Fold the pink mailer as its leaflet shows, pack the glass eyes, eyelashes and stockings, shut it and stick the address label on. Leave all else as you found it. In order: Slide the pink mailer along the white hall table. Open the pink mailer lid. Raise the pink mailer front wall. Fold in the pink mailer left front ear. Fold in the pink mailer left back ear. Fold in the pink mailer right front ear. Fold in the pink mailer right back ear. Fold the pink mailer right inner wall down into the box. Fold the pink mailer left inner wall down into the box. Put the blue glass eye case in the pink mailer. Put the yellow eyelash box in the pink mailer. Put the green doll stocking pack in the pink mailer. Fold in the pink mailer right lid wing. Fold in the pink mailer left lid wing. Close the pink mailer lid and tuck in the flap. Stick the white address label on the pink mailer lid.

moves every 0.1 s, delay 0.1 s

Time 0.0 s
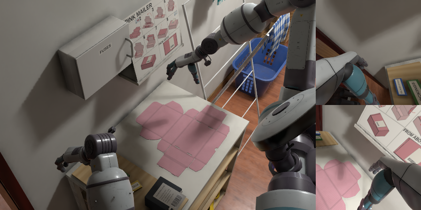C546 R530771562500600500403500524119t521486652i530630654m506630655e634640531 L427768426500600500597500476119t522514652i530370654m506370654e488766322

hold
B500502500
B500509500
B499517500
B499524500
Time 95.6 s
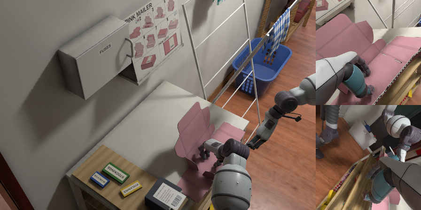C546 R616817502471594520443500418042t522527653i530589654m506590655e746724534 L563819474498600501561502421041t520472653i530411655m506411655e559772338

Lt503502501
hold
Lt504502501
hold
R497500503
R491500507500499499500 Lt504503501
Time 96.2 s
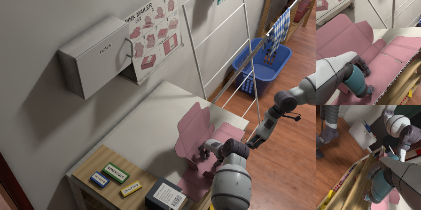C546 R616817502471594520443500418042t522527653i530589654m506590655e746724534 L563819474498600501561502421041t521472653i530411655m506411655e558772338

R485501512499498498500
R478501516499499498500
R475501517498500499500
R475500513494502502500m500499500 Lt504503500
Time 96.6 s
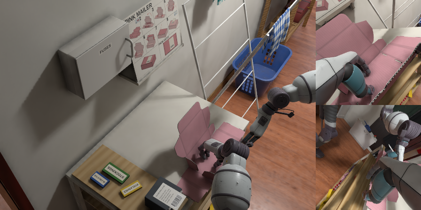C546 R609817507473594518445500417042t522527653i530589654m506590654e741728534 L563819474498600501561502421042t521473653i530411655m506411655e558772338

R476498508488505504500
R475494504481507505500
R474492499477506503500m499501500
R474493495479505498500
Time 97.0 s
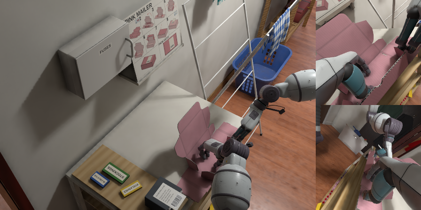C546 R600815509469595503441483421041t522527653i530589654m506588654e736734533 L563819474498600501561502421042t521473653i530411655m506411655e558772338

R476495489483503495500m499502500 Lt504502502
R479498482491500495500
R484500477497497497500m500501500e481508501
R491502475499495498500i500502500e487505501
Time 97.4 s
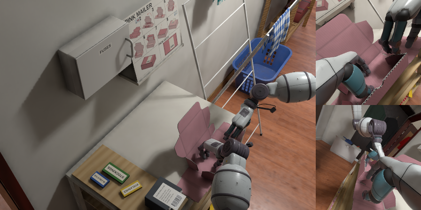C546 R589812502474595481437468429041t522527653i530588654m505590654e726742531 L563819474498600501561502421042t521474653i530411655m506411655e558772338

R496501478500495499500m501500500
R499499486i500502500
R498494497500501500500
R496486511500506498500
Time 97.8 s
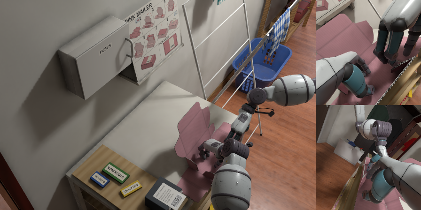C546 R588812494476595479440469426042t522527653i530589654m506590654e722744532 L563819474498600501561502421042t521473653i530411655m506411655e558772338

R495479521499511497500
R496479525498515496500 Lt504503501
R499486527497519495500i500499500
R502492531495523495500
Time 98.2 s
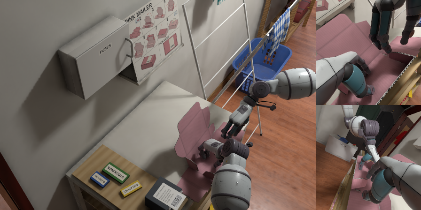C546 R587804502477596482426471440042t522527653i530590654m506590654e725738534 L563819474498600501561502421042t521473653i530411655m506411655e558772338

R504498533494527494500
R505502535493529494500e517479505
R503504536493530494500
R496507536492530494500e507495500
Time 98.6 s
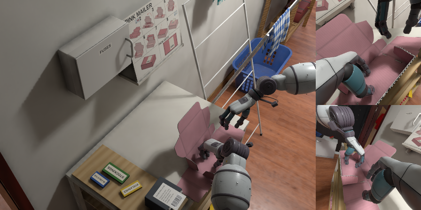C546 R588802514479596481408474472042t522527653i530589654m506590654e732730536 L563819474498600501561502421042t521473653i530411655m506411655e558772338

R488510534492529495500e501515492
R480516531493528496500e493529488
R475519527494525498500e486534487 Lt504503500
R475518520495520499500
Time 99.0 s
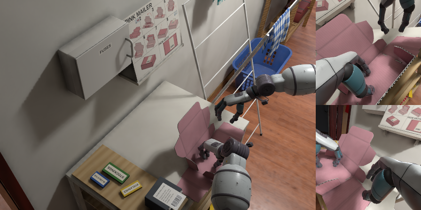C546 R583806530477595478404481521042t522527653i530589654m506590654e732734534 L563819474498600501561502421042t521473653i530411655m506411655e558772338

R477514511497514500500
R479513499499508501500
R483512491500503502500
R492510486500500502500 Lt504502502
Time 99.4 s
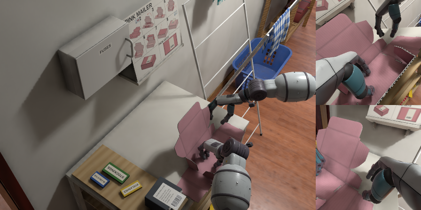C546 R573812532472593477409482538042t522527653i530589654m506590654e725746529 L563819474498600501561502421043t521474652i530411655m506411655e558772338

R502507485500498502500 Lt504502502
R514504484501497502500
R522503483502496502500 Lt504502501
R524502481503494502500
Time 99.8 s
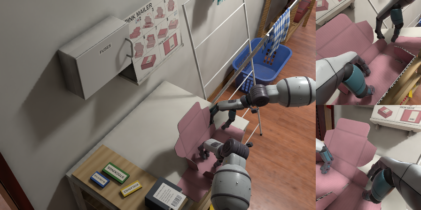C546 R576814525470593477409479535042t522527653i530589654m506590654e727749527 L563819474498600501561502421042t521474653i530411655m506411655e558772338

R521500479503490503500
R514500478505483504500 Lt504502501
R507499480507477505500
R502498484509476504500
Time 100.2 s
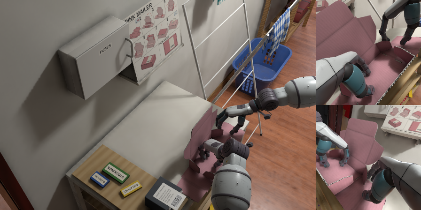C546 R584813517469593478406473520042t522527653i530590654m506590654e735741529 L563819474498600501561502421042t521473653i530411655m506411655e558772338

R499498487511477503500
R497498486513476503500 Lm500500499
R496498486515474503500
R494499487515472503500
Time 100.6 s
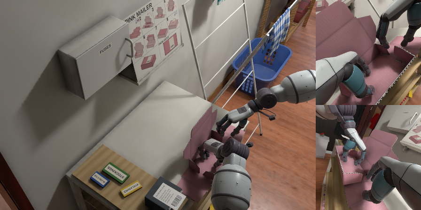C546 R585812510470595487409468475042t522527653i529589654m506590654e729731537 L563819474498600501561502421042t521473653i530411655m506411654e558772338

R491500489515472504500i501500500
R487501493514472505500
R484501496512473505500
R480501498509478505500e473512499
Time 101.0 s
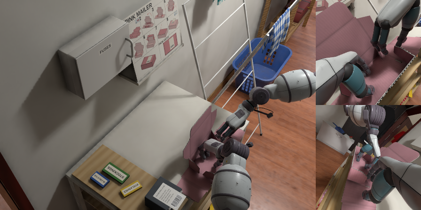C546 R581812506467594496430473434041t522527653i530589654m506589654e723734537 L563819474498600501561502421042t521473653i530411655m506411654e558772338

R476501500507485504500i499501500
R475502501505491502500
R477502501503495501500
R487499501m499501500
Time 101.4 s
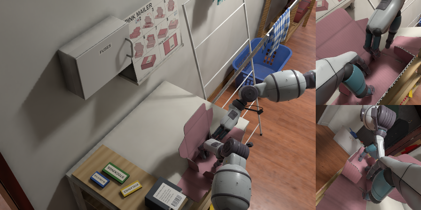C546 R572812505463593498446476419042t522527653i530589654m506589654e712739536 L563819474498600501561502421042t521473653i530411655m506411654e558772338

R499495500500501500500m499501501
R513487500498505499500
R523479498495508497500
R524479497495508497500
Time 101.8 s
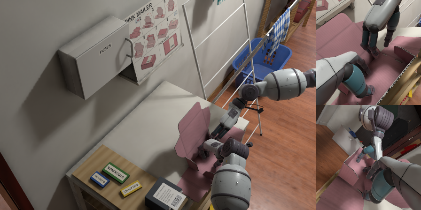C546 R573808505463593498443476421042t522527653i529589654m505590655e712738537 L563819474498600501561502421042t522474653i530411655m506411654e558772338

R518485498496506498500
R509493499497503499500m501499499
R502498500
hold
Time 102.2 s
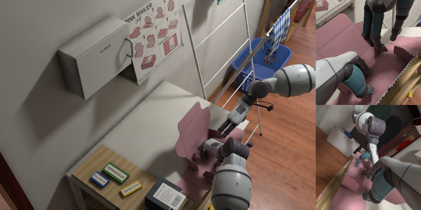C546 R580801504465594497437474427042t522527653i529589654m506589654e721731538 L563819474498600501561502421042t521473653i530411655m506411654e558772338

hold
hold
hold
R499502501
R500503501
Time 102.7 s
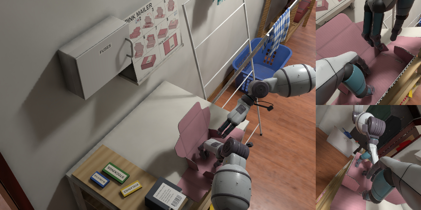C546 R580801504465594496437474427042t522527653i529589654m506589654e721732538 L563819474498600501561502421042t521473653i530411655m506411654e558772338

Lt503502501
hold
hold
R502500506496503499500t500496500i500503500m500504500
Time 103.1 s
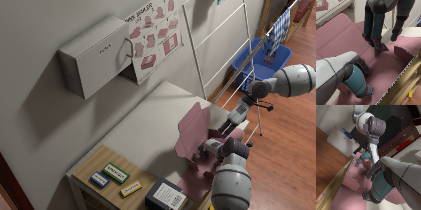C546 R580802504465594496437474427042t522527653i529589654m506589654e721732538 L563819474498600501561502421042t521473653i530411655m506411654e558772338

R506500513491506499500t500493500i500507500m500508500
R513499523484510499500t500490500i500510500m500510500e519497496
R518499529478514499500t500489500i500511500m500511500e525499494
R517499530475517498500t500488500i500511500m500511500
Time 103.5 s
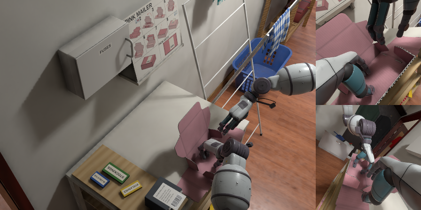C546 R585801510466592484429463440059t521519653i529598654m506598654e726731538 L563819474498600501561502421042t521473653i530411655m506411654e558772338

R515503524473518497500t500488500i500511500m500511500
R511503519472518497500t500489500i500511500m500511500
R509505514472518496500t500489500i500510500m500510500
R506507509473517495500t500489500i500510500m500510500e515524480
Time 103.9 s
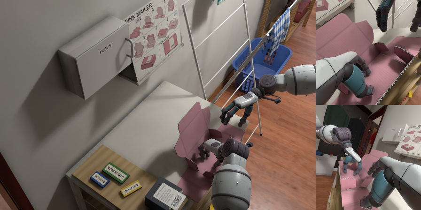C546 R591800518462582457416450479087t521504653i530612655m506612654e736733533 L563819474498600501561502421042t521473653i530411655m506411654e558772338

R504508507473517495500t500489500i500507500m500511500e515533474
R502510503472517494500t500491500i500509500m500511500e513535472
R499512501472516493500t500491499i500507500m500510500e509534472 Lt504502501
R494515496472515492500e504533472
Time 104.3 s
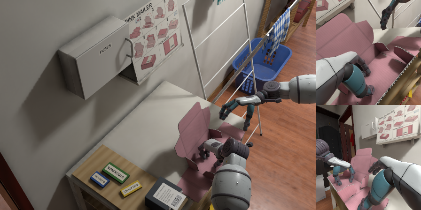C546 R593802520455564437411458520115t521490653i530625655m506626654e742745524 L563819474498600501561502421042t521473653i530411655m506411654e558772338

R490518492472514491500i500503499e499527478
R486519489473513490500e494519487
R484520489476511490500e492517489
R487516490482508493500e493513492 Lt504503501
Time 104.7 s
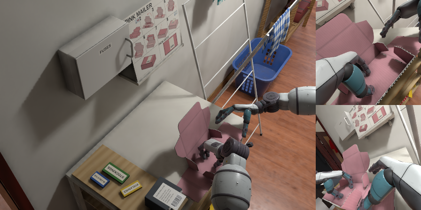C546 R588809515449541425415486550119t521486652i530627655m506630654e741756515 L563819474498600501561502421042t521473653i530411655m506411654e558772338

R491510493488505495500e496506496
R495505498495503497500e498501500
R498502500499501499500
hold
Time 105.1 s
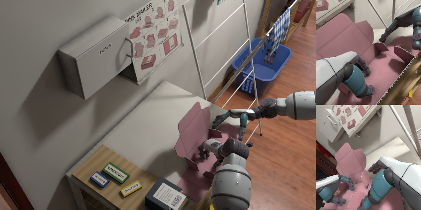C546 R585812513446533422418499557119t521486652i530626655m506630654e739760513 L563819474498600501561502421042t521474653i530411655m506411654e558772338

hold
Ri500504499
Rt500496499i500509497m500502499
Rt500487494i500518491m500511494
Rt500478487i500525483m500520487
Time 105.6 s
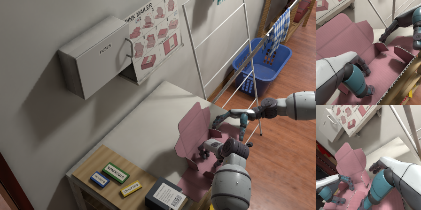C546 R585812513446533422418499557119t521484651i530633652m506632654e739760513 L563819474498600501561502421042t522473653i530411655m506411654e558772338

Rt500477483i500524481m500520485
Rt501483486m500518484
Rt501490490i500508490m500512489
Rt500496495i500503496
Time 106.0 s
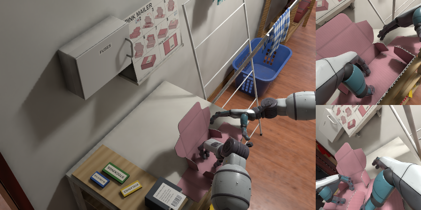C546 R585812513446533422418499557119t522458633i530658633m506656635e739760513 L563819474498600501561502421042t521473653i530411655m506411654e558772338

hold
R498502500 Lt503502500
R495504496
R492506490
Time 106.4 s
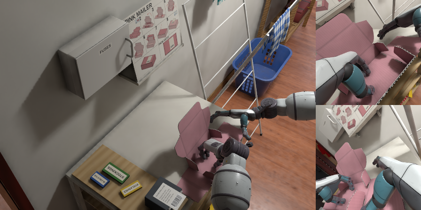C546 R585812512446533422418499557119t522456630i530660631m506661632e739760513 L563819474498600501561502421042t521473653i530411655m506411654e558772338

R487508484 Lt503502501
R485510480
R486509482
R489507486
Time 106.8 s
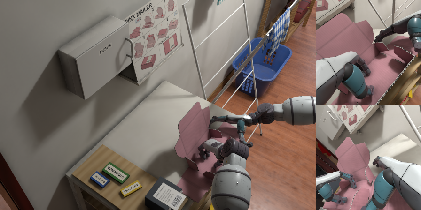C546 R580815506446533422417499556119t521456630i530660631m506661632e736763511 L563819474498600501561502421042t521474653i530411655m506411654e558772338

R491506489
R493506491e495502500 Lt503501502
hold
R498501500
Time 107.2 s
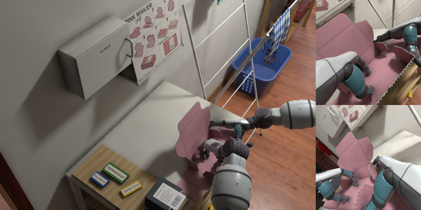C546 R576817500446533422418499557119t521456630i530660631m506661632e733766510 L563819474498600501561502421042t521473653i530411655m506411654e558772338

hold
hold
Rt500502501i500498502m500498502
Rt500506504i500494505m500494505
R500501501t500508508i500491508m500491508
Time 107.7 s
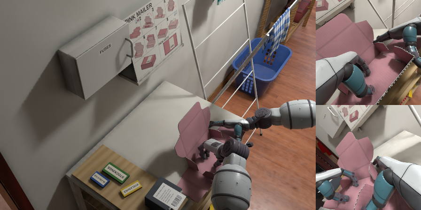C546 R576817500446533422418499557119t521457631i530659632m506659633e733766510 L563819474498600501561502421042t521473654i530411655m506411654e558772338

R500500501t500511510i500489509m500490509
Rt500510508i500489509m500489509
R499500501t501499500i500492507m500489509 Lt504502500
Rt501495494i500503497m500489508
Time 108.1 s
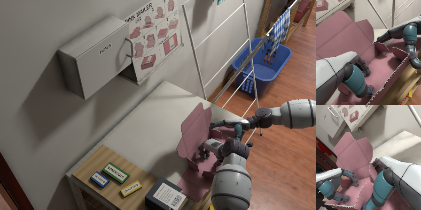C546 R577816500446533422417499556119t521466639i529646643m506647644e733765510 L563819474498600501561502421042t521473654i530411655m506411654e558772338

R499500500m500489507
R500500500t500504503i500495503m500500499
Rt500507507i500491507m500503497
R500501502t500507506i500491506
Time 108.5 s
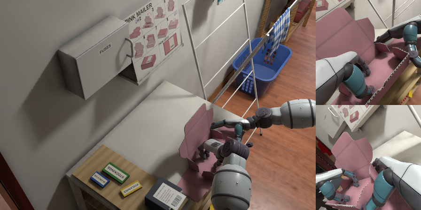C546 R577816500446533422418499557119t522463637i529646643m506638649e734765510 L563819474498600501561502421042t521473653i530411655m506411654e558772338

R500501501
R500500501t499502501i500496502m500499501
R500500501t499502501i500496502m500497502
R500500501t500502501i500496502m500497502 Lt504501502
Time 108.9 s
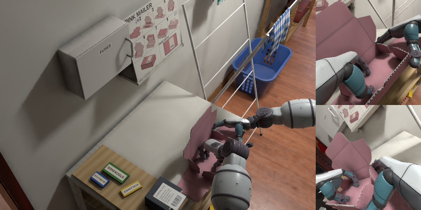C546 R577816500446533423418499557119t521470642i529640647m506640648e734765511 L563819474498600501561502421042t521473653i530411655m506411654e558772338

Rt500503501i500496502m500497501 Lm500500501
R500500501i501496502m500498501 Lm500499501
Rt500502501i501496502m500498501
Ri501496502
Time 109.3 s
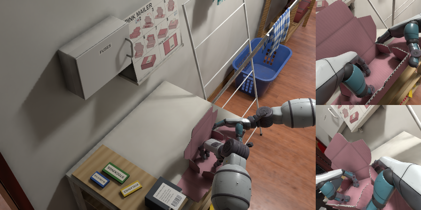C546 R577815501446533422418499557119t521473643i529638648m506637650e734764511 L563819474498600501561502421041t521473654i530411655m506411655e558772338

R500500500t500502501i500496503m500499501
Ri500495503m500499501
Lt504502500
Rt501500500 Lm500498500
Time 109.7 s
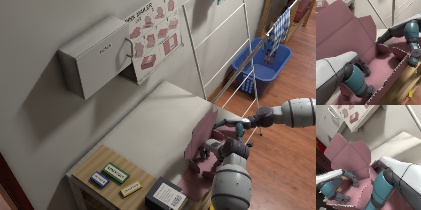C546 R578815501446533423418499557119t521475644i529639648m506636651e735764511 L563819474498600501561502421041t521473654i530411655m506412655e558772338

Ri501494502 Lt504503500
L500515499m500497500
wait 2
Rt499500500i501498501 Lm500497500
R499502499t501500500i500500501 Lt504503502
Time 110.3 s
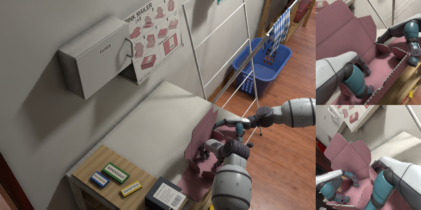C546 R578815501446533423418499557119t521475644i529638649m506635651e735764511 L563819474497600502561503421041t521473653i530411655m506411655e559772338

Rt500499500i500501500m500501500
R500501500t500499499i500499500m500501499
Rt498499499i500499500m500502499
R499501500t499498498i500499499m500502498
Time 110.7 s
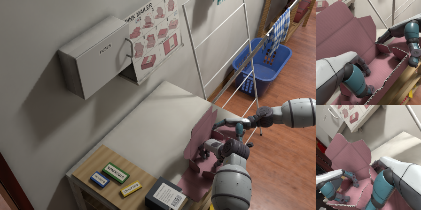C546 R578815501446533423418499557119t521474644i528641647m506636651e735764511 L563819474498600502561503421042t521473653i530411655m506410655e559772338

Rt501494497i500504496m500505496
Rt501491495i501509492m500511492
Rt501489492i502514488m500510492 Lm499500500
Ri501509492m500511491 Lm500502500
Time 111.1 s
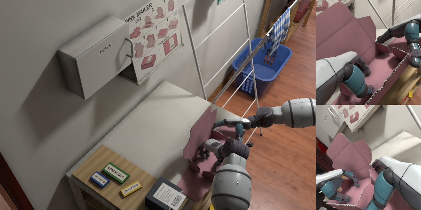C546 R578815500446533422418499557119t521468641i529645643m506642646e735764511 L563819474498600501561502421043t521473653i530411655m506409655e558772338

Rt500498497i501504497m500508494
R500501502m500505497
R504498508t500501500
R510495516t500501500
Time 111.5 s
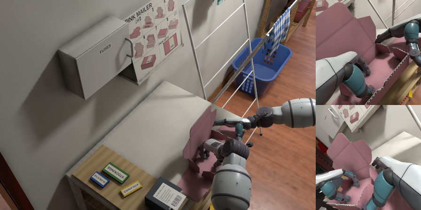C546 R578815501446533422418499557119t521461635i530654636m506654637e735764511 L563819474498600501561502421042t521473653i530411655m506410655e558772338

R517490526
R521488532e515484508 Lt504502500
R518490529e512485508
R512493521
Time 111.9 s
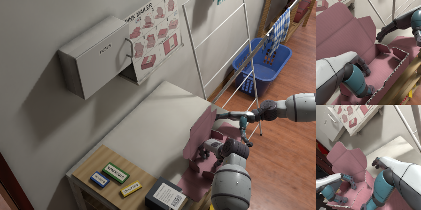C546 R585811510446533423418499557119t521462635i530654636m506654637e740759513 L563819474498600501561502421042t521473653i530411655m506411655e558772338

R506497510
R501500504
hold
hold
